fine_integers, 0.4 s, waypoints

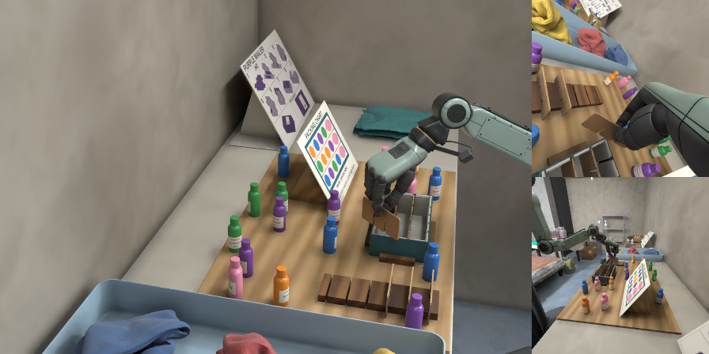R 565 -172 144, 12 -12 -99, 99 2 11, 0, tips 20 49 148, 22 65 150, 9 54 76, -13 52 67. Base. Camera 1314 937 908, -35 -82 -46, -92 39 0
56493,-17234,14401,20887,21141,-100,0,1957,4856,14839,2200,6521,15014,851,5382,7631,-1339,5220,6745,0,0,0

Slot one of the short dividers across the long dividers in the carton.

50133,-22063,14387,16081,25032,412,0,2071,6018,14457,2392,5359,14606,857,5327,7698,-1338,5229,6748,-2,0,1
